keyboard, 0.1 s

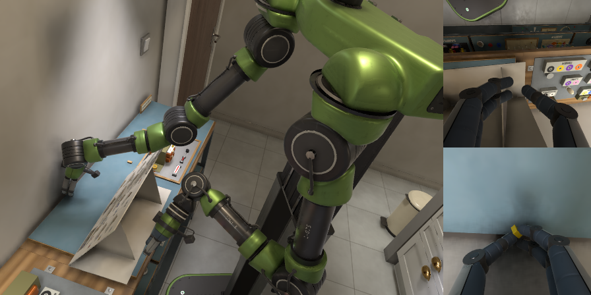R -364 972 813, -20 97 -13, 3 -13 -99, 0, tips 0 -8 145, 12 10 147, -12 5 146. L -32 839 534, -34 94 -4, -33 -16 -93, 13, tips 0 16 145, 12 -14 147, -12 -14 146. Base. Camera 1021, 13 62 77, 98 -21 0

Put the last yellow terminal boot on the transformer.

R> d2 r18 w1
